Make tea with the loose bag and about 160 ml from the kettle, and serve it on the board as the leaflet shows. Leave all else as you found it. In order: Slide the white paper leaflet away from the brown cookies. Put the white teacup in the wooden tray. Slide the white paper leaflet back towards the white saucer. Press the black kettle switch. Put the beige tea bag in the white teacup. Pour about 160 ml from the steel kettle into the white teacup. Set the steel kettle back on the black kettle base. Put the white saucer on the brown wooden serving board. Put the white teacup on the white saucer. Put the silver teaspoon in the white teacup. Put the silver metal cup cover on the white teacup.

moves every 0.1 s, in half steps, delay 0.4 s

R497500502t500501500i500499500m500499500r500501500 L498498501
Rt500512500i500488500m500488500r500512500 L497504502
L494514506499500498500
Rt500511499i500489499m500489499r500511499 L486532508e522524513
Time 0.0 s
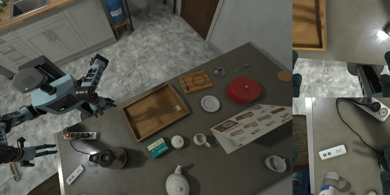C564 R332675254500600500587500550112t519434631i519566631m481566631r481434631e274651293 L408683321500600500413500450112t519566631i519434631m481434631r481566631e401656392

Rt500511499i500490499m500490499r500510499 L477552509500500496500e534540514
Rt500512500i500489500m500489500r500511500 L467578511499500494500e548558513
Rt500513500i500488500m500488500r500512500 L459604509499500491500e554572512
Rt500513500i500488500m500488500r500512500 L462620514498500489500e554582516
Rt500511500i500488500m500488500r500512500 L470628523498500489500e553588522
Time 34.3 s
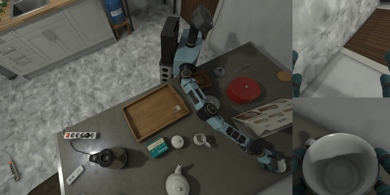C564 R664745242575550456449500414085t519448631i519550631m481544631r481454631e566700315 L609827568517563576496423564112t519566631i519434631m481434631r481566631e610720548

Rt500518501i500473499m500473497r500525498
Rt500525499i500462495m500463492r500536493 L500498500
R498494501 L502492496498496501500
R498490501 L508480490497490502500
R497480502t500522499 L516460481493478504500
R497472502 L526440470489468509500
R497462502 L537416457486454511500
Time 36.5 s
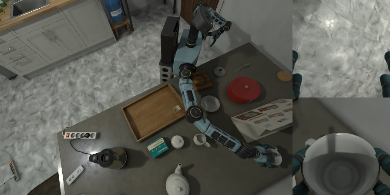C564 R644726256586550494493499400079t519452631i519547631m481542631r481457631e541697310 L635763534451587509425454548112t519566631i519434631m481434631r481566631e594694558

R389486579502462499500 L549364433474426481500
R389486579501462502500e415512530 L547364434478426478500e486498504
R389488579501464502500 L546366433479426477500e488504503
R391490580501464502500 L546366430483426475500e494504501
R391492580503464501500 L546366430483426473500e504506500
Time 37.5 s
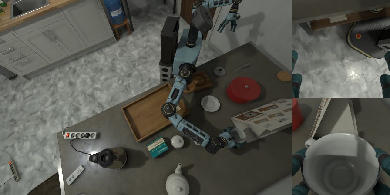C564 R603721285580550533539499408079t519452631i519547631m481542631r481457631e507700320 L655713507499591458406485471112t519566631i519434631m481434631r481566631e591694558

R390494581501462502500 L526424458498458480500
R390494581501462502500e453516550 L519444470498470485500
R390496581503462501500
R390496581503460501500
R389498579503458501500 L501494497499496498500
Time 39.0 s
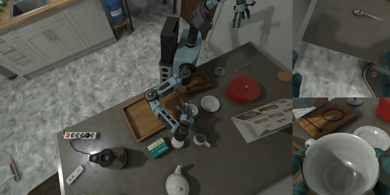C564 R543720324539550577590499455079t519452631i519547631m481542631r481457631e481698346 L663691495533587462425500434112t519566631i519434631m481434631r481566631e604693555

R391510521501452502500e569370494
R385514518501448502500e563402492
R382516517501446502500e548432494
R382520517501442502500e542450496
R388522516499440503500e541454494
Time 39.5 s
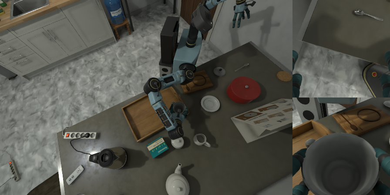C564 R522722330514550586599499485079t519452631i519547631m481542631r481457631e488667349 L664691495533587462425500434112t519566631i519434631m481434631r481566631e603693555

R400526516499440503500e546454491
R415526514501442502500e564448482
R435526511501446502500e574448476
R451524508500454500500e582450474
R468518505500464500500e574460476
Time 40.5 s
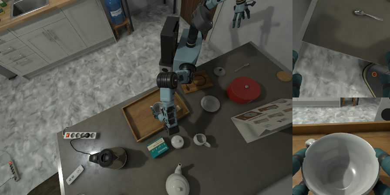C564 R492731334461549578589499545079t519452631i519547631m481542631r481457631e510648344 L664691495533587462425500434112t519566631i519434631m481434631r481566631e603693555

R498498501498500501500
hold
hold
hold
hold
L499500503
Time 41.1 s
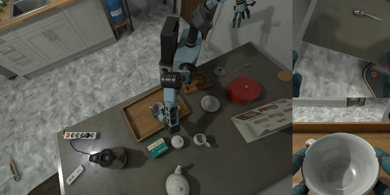C564 R492731334460550577588499547079t519452631i519547631m481542631r481457631e513647343 L664691495533587462425500434112t519566631i519434631m481434631r481566631e603693555

L499502503
hold
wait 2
R500506500
R501514502
R501528502
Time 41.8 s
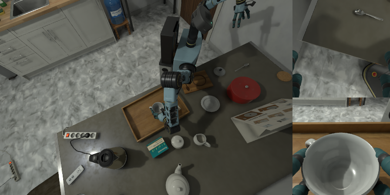C564 R492731334459550577588500547079t519452631i519547631m481542631r481457631e513647343 L664691495533587462425500434112t519566631i519434631m481434631r481566631e603693555

R500540500
R500546500
R500546500
R500538500
R500530500
R500520500
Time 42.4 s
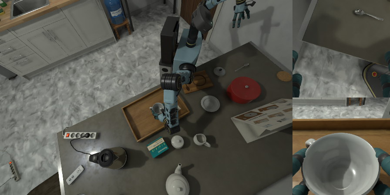C564 R492736334460550577588500547079t519452631i519547631m481542631r481457631e512650340 L664691495533587462425500434112t519566631i519434631m481434631r481566631e603693555

R500514500
hold
hold
hold
hold
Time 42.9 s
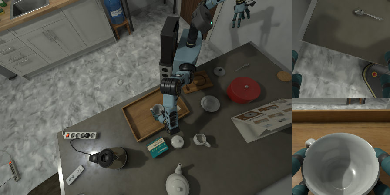C564 R492743334459550577588500547079t519452631i519547631m481542631r481457631e511653336 L664691495533587462425500434112t519566631i519434631m481434631r481566631e603693555

hold
Rt500517500i500473498m500473496r500526497
R500500500t500506501i500491501m500491500r500509500
R500502500t500499500i500501500m500501500r500499500
Rt500497500i500503500m500503500r500497500
Rt500495500i500504500m500504500r500495500
Rt500488500i500512500m500517500r500484500
Rm500515500r500486500
Rt500497499i500506499m500510499r500491499
hold
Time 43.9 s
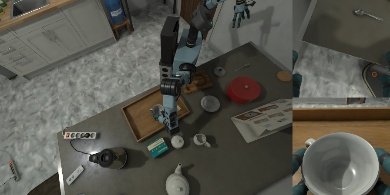C564 R492743334459550577588500547086t519448631i519550631m481545631r481454631e511653336 L664691495533587462425500434112t519566631i519434631m481434631r481566631e603693555

Rt500502500i500499500
R499502503
hold
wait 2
R500500500
hold
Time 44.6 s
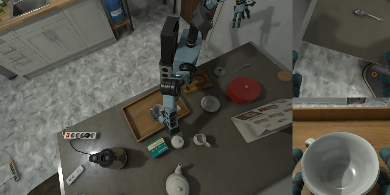C564 R492743334459550577588500547102t519441631i519559631m481559631r481441631e511653336 L664691495533587462425500434112t519566631i519434631m481434631r481566631e603693555

R501498497
R503492493
R506482487
R510470478
R515458470
R518448464
R520444460
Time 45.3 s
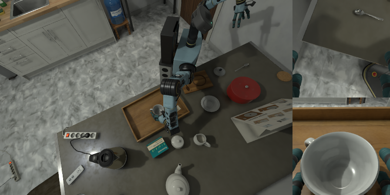C564 R493743334459550577588500547102t519441631i519559631m481559631r481441631e511653336 L664691495533587462425500434112t519566631i519434631m481434631r481566631e603693555

R520444460
R519450463
R515460470
R511472479
R504482488
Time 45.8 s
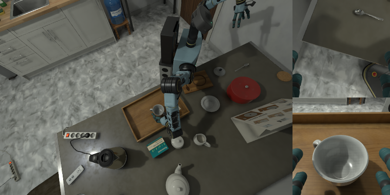C564 R496733326459550576588500547102t519441631i519559631m481559631r481441631e512651338 L664691495533587462425500434112t519566631i519434631m481434631r481566631e603693555

hold
hold
hold
hold
hold
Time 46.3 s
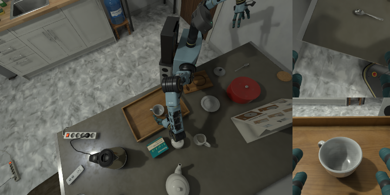C564 R498728323459550576588500547102t519441631i519559631m481559631r481441631e513650338 L664691495533587462425500434112t519566631i519434631m481434631r481566631e603693555

hold
R500502500
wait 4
R511498498t500512500i500488500m500488500r500513500
R527496498500502500500
R553492496501504502500t500511500i500489500m500488500r500513500e518498491
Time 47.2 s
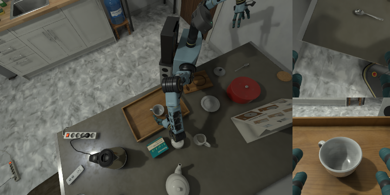C564 R498728323459550577588500547102t519441631i519559631m481559631r481441631e513651338 L664691495533587462425500434112t519566631i519434631m481434631r481566631e603693555

R582488497501508502500t500511500i500489500m500488500r500512500e525498487
R609484502502512503500t500512500i500489500m500488500r500513500
R631480508503518505500t500511500i500489500m500488500r500512500
R641478517504524507500t500512500i500489500m500488500r500512500
R645478527505530509500t500512500i500488500m500488500r500512500
R639478533506536510500t500507500i500488500m500489500r500510500e506512482
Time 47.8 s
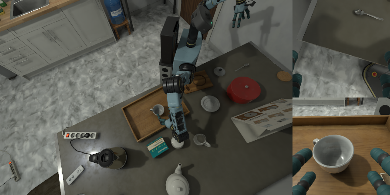C564 R509727322461549578590501544066t519460631i519542631m481541631r481460631e516650336 L664691495533587462425500434112t519566631i519434631m481434631r481566631e603693555

R627478533507542512500t500506500i500494500m500495500r500505500e490522483
R613478528508546514500i500495500m500496500r500503500e480530482
R597480518510546513500t500507498i500491498m500491498r500509498e460546480
R585482505510548513500t500501500i500498500m500499500r500501500e433576475
R577482493512548512500t500499500m500501500e412610471
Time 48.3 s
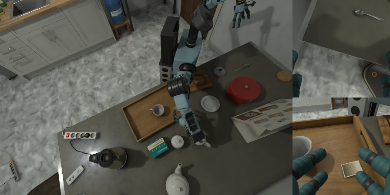C564 R535723327472546585596506528036t519475631i519526632m481526631r481475631e520652333 L664691495533587462425500434112t519566631i519434631m481434631r481566631e603693555

R575484481512548512500m500502501e413636468
R576484471514548512500i500501500m500501500e431648467
R579484461516548511500e455648469
R586484453516550511500e480636470
R591484442518552510500e502628468
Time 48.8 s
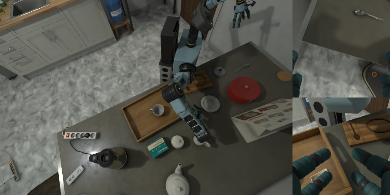C564 R553719328495539592599514499030t519477631i519523631m481523631r481477631e508666328 L664691495533587462425500434112t519566631i519434631m481434631r481566631e603693555

R601482435521556511500e517608471
R608482428522560510500e530592472 Le502500499
R617482423524564509500e537574476
R623482421525568506500e535566481
R627482421526572505500e529554487
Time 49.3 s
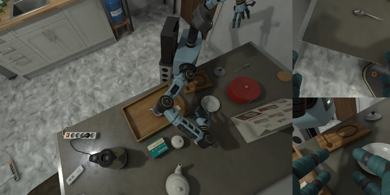C564 R569716319523530592592523469030t519477631i519523631m481523631r481477631e504691322 L664691495533587462425500434112t519566631i519434631m481434631r481566631e603693555

R631482423527576502500e524548490
R633484427528578500500e513544499
R632484432528582497500e501544506
R625484441529582494500e495544510
R611486452528578492500e488542514
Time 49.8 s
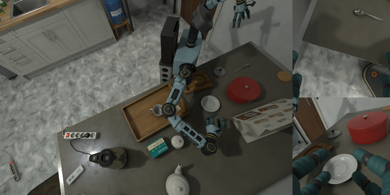C564 R593713304558518579571535439031t519477631i519523631m481523631r481477631e510703318 L664691495533587462425500434112t519566631i519434631m481434631r481566631e603693555

R594486462524570490500e487546517
R571490474518554491500e490542515
R548492483512540493500
R527494491
R512496497503514498500
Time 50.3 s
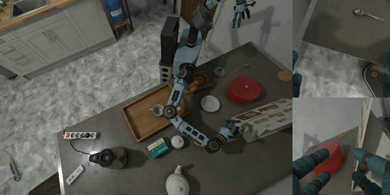C564 R616710294587507548540546421031t519477631i519523631m481523631r481477631e511710319 L664691495533587462425500434112t519566631i519434631m481434631r481566631e603693555

hold
hold
hold
hold
R504500502
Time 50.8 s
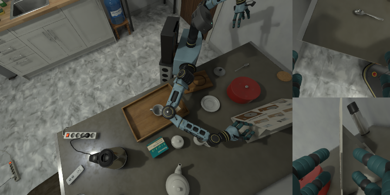C564 R624709290596501529524550417031t519477631i519523631m481523631r481477631e510714320 L664691495533587462425500434112t519566631i519434631m481434631r481566631e603693555

R511500503
R523498507
R534498510
R541498513501500497500
R546498514
R546498514
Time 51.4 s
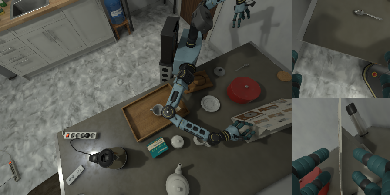C564 R625709291596501528524550417031t519477631i519523631m481523631r481477631e511714320 L664691495533587462425500434112t519566631i519434631m481434631r481566631e603693555

R546498514
R538498512
R528498509
hold
R507500503
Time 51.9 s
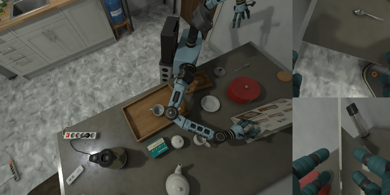C564 R634709293596500528524551417031t519477631i519523631m481523631r481477631e516712317 L664691495533587462425500434112t519566631i519434631m481434631r481566631e603693555

hold
R499498503
hold
hold
hold
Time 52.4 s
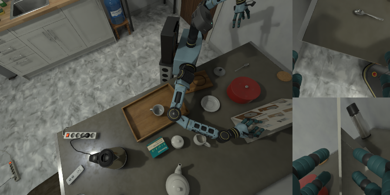C564 R638709294596500528524550417031t519477631i519523631m481523631r481477631e518712316 L664691495533587462425500434112t519566631i519434631m481434631r481566631e603693555

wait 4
Rt500505500i500495500m500495500r500505500
hold
Rt500505500i500495500r500505500
Rt500505500i500495500m500495500r500505500
Rt500505500i500495500r500505500
Rt500505500i500495500m500495500r500505500
Rt500505500i500495500m500495500r500505500
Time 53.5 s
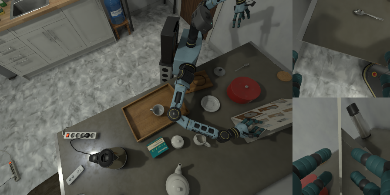C564 R638709294596500528524550417022t519481631i519520631m481519631r481480631e518712316 L664691495533587462425500434112t519566631i519434631m481434631r481566631e603693555

Rt500505500i500495500m500495500r500505500
Rt500505500i500495500m500495500r500505500
Rt500505500i500495500m500495500r500505500
R498498501t500499500i500495500m500495500r500505500
Ri500495500m500495500r500505500
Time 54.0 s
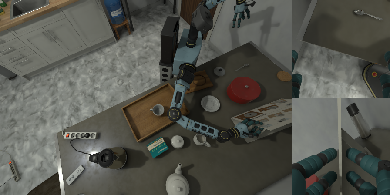C564 R638709294596500528524550417008t519489631i519513631m481513631r481487631e518712316 L664691495533587462425500434112t519566631i519434631m481434631r481566631e603693555

Rt500504498i500496498m500497498r500503498
Rt500509497i500491495m500492496r500510495
Rt500512495i500485491m500486492r500516491
Rt500511495i500484491m500485492r500516492
Rm500485492
hold
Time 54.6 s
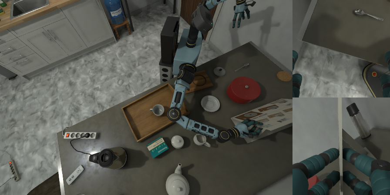C564 R638709294596500528524551417000t519492631i519507632m481508631r481492632e518712316 L664691495533587462425500434112t519566631i519434631m481434631r481566631e603693555

hold
R493498500
R488498496
R478498490500498500500
R468498486500496500500
R454498481500494500500
R444498478500494500500
R437498473500492500500
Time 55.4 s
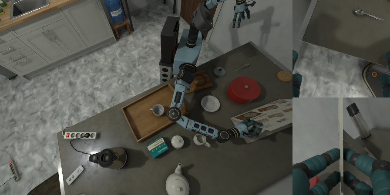C564 R637709294596500528524550417000t519493630i519507631m481507630r481493631e518712316 L664691495533587462425500434112t519566631i519434631m481434631r481566631e603693555

R433500470500492500500
R432500469500492500500
R430500470500492500500
R430498470500492500500
R430498470500492500500
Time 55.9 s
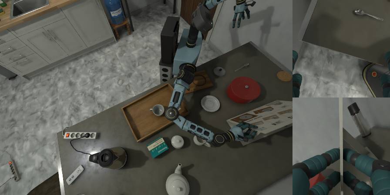C564 R627709289595500532528550418000t519493630i519507631m481507630r481493631e514715318 L664691495533587462425500434112t519566631i519434631m481434631r481566631e603693555

R430500470500490500500e498508504
R432500469500490500500
R433500470500490500500
R435500469500492500500
R441500475500492500500
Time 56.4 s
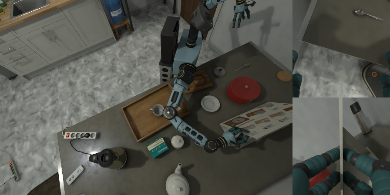C564 R613709283593500537532550420000t519493630i519507631m481507630r481493631e512716320 L664691495533587462425500434112t519566631i519434631m481434631r481566631e603693555

R449500477
R462500483
R472500489500496500500
hold
hold
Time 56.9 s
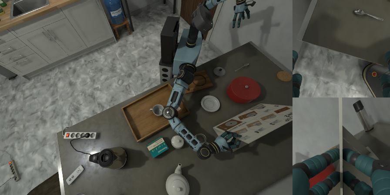C564 R602709277591499541536550421000t519493630i519507631m481507630r481493631e512716320 L664691495533587462425500434112t519566631i519434631m481434631r481566631e603693555

hold
hold
Rt500508497i500489495m500489495r500511495 Lt500494500i500506500m500506500r500494500
Rt500503499i500496498m500496498r500504498 Lt500488500i500512500m500512500r500488500
Rt500499500i500501500m500501500r500499500 Lt500488500i500512500m500512500r500488500
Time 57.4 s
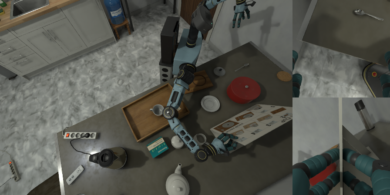C564 R600709276591499542537550422000t519493630i519507631m481507630r481493631e513716319 L664691495533587462425500434112t519566631i519434631m481434631r481566631e603693555

Rt500497500i500503500m500503500r500497500 Lt500489500i500511500m500511500r500489500
R497498499t500495500i500505500m500505500r500495500 Lt500489500i500511500m500511500r500489500
Rt500483500i500517500m500517500r500482500 Lt500489500i500511500m500511500r500489500
Rt500473500i500527500m500527500r500473500 Lt500489500i500511500m500511500r500489500
Rt500466500i500535500m500535500r500466500 Lt500489500i500511500m500511500r500489500
Rt500464500i500538500m500538500r500463500 Lt500489500i500511500m500511500r500489500
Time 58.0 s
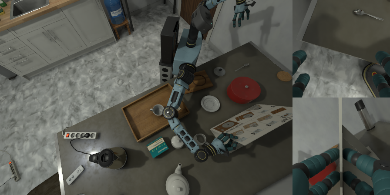C564 R599709276591499542537550422005t519490631i519510631m481510631r481490631e513716319 L664691495533587462425500434083t519549631i519450631m481450631r481550631e603693555

Rt500472500i500532499m500532500r500468499 Lt500490500i500511500m500511500r500489500
Rt500482499i500521499 Lt500495500i500505500m500505500r500495500
Rm500510499 Lt500497500i500505500m500505500r500495500
Lt500496499i500505499m500505499r500495499
Lt500490498i500514497m500514497r500486497
